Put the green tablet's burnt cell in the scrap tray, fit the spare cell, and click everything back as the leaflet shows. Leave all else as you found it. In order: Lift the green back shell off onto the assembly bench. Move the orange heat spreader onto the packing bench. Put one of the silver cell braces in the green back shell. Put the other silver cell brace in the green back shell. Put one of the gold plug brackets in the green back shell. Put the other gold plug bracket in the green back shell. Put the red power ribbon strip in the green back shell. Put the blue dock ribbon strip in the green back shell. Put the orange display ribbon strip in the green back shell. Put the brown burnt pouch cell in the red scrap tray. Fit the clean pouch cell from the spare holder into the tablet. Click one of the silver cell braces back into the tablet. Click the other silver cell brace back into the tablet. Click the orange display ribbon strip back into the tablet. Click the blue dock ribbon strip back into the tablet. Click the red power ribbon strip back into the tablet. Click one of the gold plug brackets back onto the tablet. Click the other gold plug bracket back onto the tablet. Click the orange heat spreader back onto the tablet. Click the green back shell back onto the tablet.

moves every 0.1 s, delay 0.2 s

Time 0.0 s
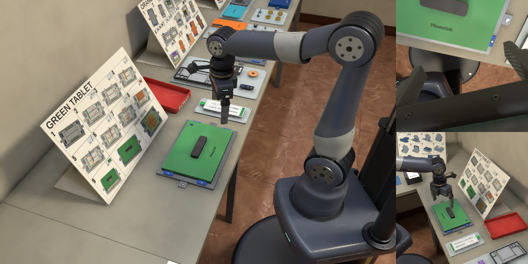C543 R515684471500600500481500598110e583600428

hold
R499498502499496501500
R497496504497491503500
R495494508495484506500
R493491511493477508500
R491489512492473509500
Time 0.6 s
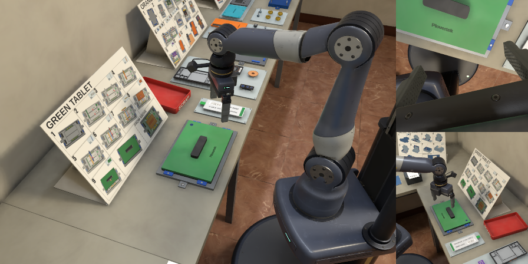C543 R514683472497600497472502596110e582600428

R491489513492472510500
R492489513492472510500
R492488512492472510500
R493489512493473510500
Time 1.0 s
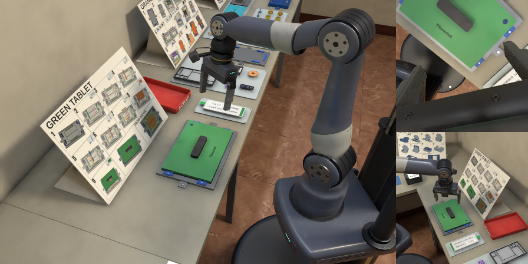C543 R510678478487597479432506573110e578601435

R494489511493474509500
R495491509494478507500
R496494507495484506500
R498496504497490504500
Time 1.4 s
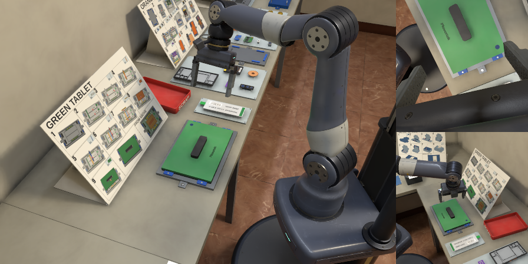C543 R507674482485593465411503545110e573603441

hold
R500499500
hold
R500500500500500500460
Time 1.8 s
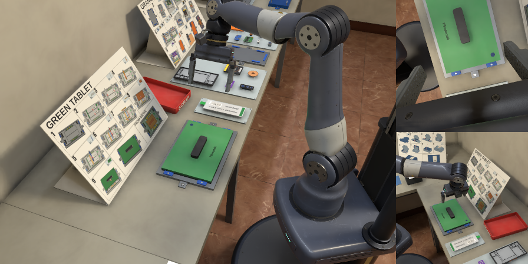C543 R506672484486591460406500533110e570604445

R499505496502500499460
R498514491505500498460
R495525485508500497460
R493534481512500496463
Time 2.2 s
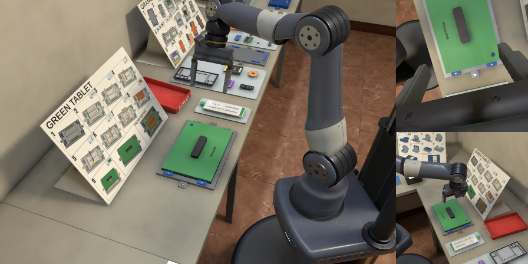C543 R506674483487592462406500533091e570604445

R493539478514500495500
R493541477514500495500
R492539478514500495500
R492537479514500495500
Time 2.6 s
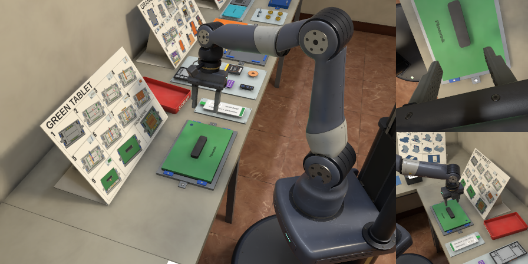C543 R502692473494598481406500533051e570603438

R494531482511500496500
R496524486508500497500
R498520492505500499500
R500521497
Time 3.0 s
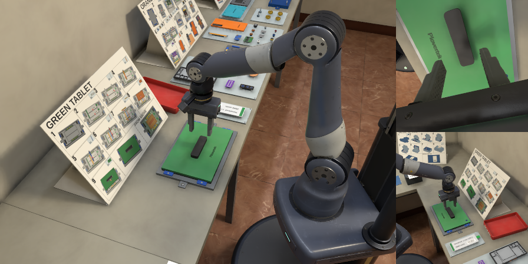C543 R500705466499600497406500533050e566604436

R500522500500500500500
R500520500
R501516500
R501511500
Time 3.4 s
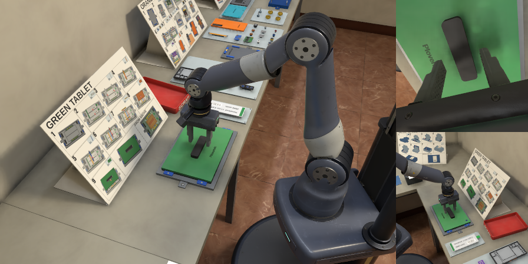C543 R499714464500600500406500533050e562605436

R500506500
R500502500
hold
hold
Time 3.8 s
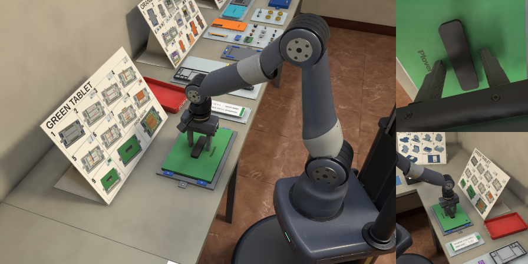C543 R499718464500600500406500533050e559606438

R501502500
R501504500
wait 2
R500501499
R499499498500500500460
R499499498500500500460
R499499499500500500460
R500499500500500500465
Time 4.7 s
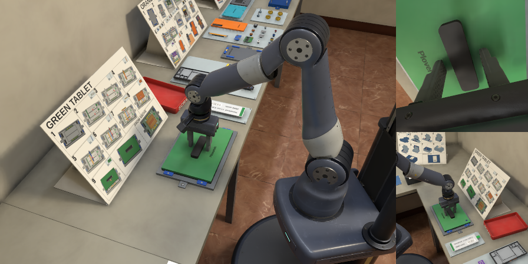C543 R499718464500600500406500533040e559606438

hold
hold
hold
R500495500
R500490500
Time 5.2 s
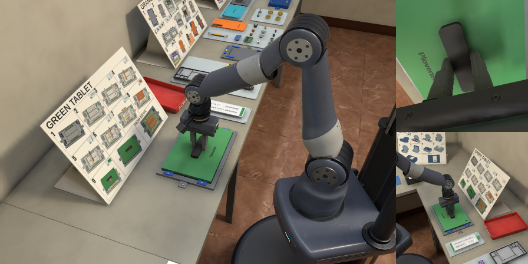C543 R499718464500600500406500533025e559606438

R500485500
R500486500
R501484500
R501484500
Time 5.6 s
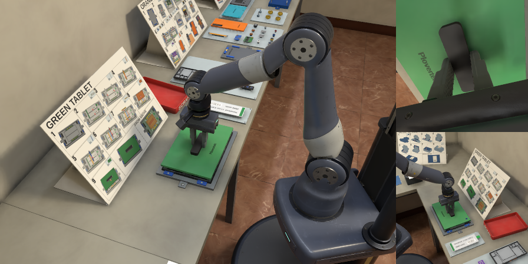C543 R499713464500600500406500533025e561605436

R500490500
hold
hold
hold
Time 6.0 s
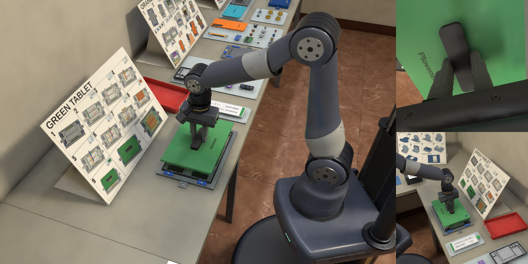C543 R499709464500600500406500533025e563604435

R497500492500506500500
R493500483500514500500
R489499473500521500500
R485499465500527500500
R484500461500530500500
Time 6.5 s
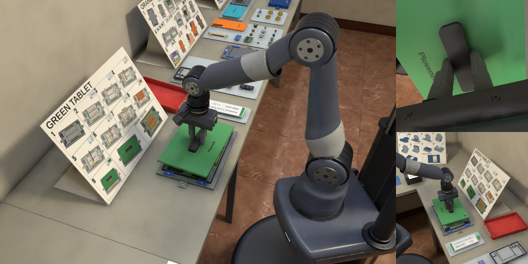C543 R497709460500600500410500543025e563604434

R484500461499531500500
R484499462499531500500
R484499463500530500500
R484500461500530500500
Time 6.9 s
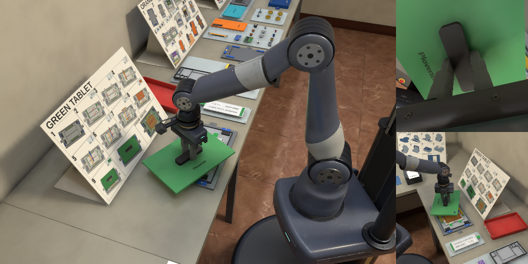C543 R490709442500600500441500580025e559605429

R484499461500530501500
R484500462499531501500
R484503463499530500500
R484509463500529500500
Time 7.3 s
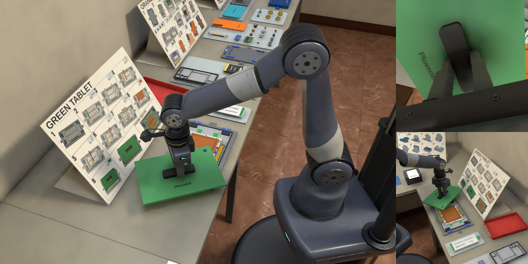C543 R483709425500600501482499598025e554607424

R486515466500527500500
R490517474499521501500
R493516483499515501500
R497514492
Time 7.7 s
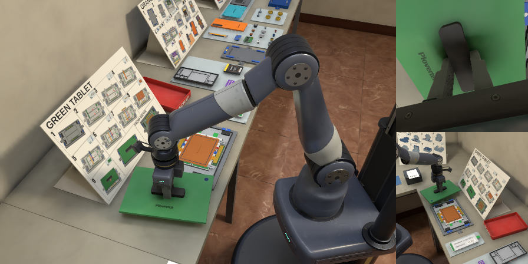C543 R476714409501600500524499597025e546611418

R499513498500502500500
R501510500
R501507501
R501505501
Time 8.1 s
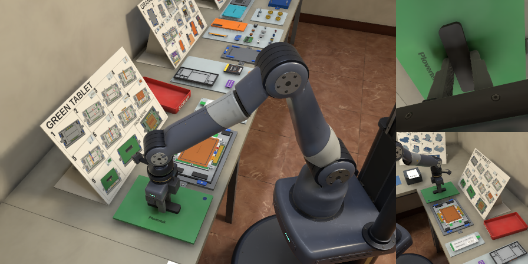C543 R475720406500600500533500594025e543613417

R501504501
hold
R501504500
hold
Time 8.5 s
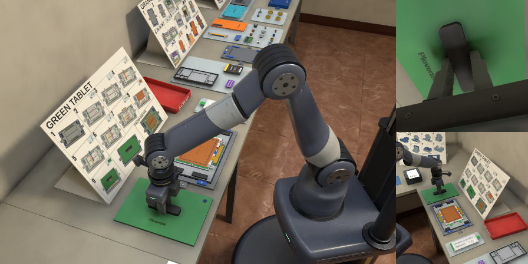C543 R475722406500600500533500594025e542613417

hold
R501501500
R501499500500500500515
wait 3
R500497501
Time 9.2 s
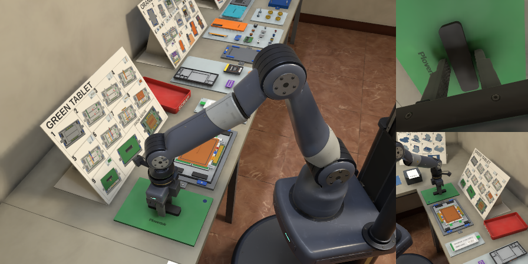C543 R475722406500600500533500594040e542613417

R500490501
R501483502500501500475
R504481508500506500500
R508483516500512500500
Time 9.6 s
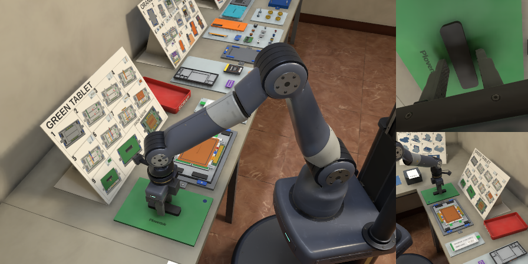C543 R475719406500600500533500594040e543613417

R512483526500520500500
R515485535500527500500
R517491539500530500500
R517497539500531500500
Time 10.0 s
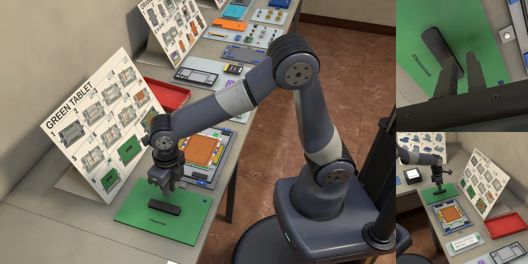C543 R478712415500600500554500584015e549609420

R516499538500530499500
R517499538500530499500
R517500538501530500500
R517500538501529500500
